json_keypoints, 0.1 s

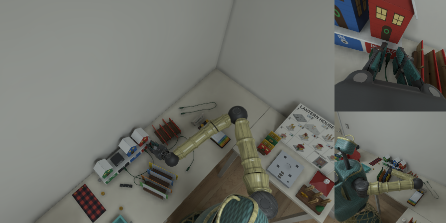R 733 25 61, 82 18 -54, 21 -98 0, 26. Camera 165 253 1568, 42 -27 -87, -53 -85 0
{"arm": {"points": [634.1, 4.1, 126.4, 727.7, 47.9, 61.3, 737.5, 3.1, 61.5]}}

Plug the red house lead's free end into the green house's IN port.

{"arm": {"points": [618.2, -15.9, 156.2, 705.7, 42.5, 91.1, 723.5, -14.6, 91.3]}}
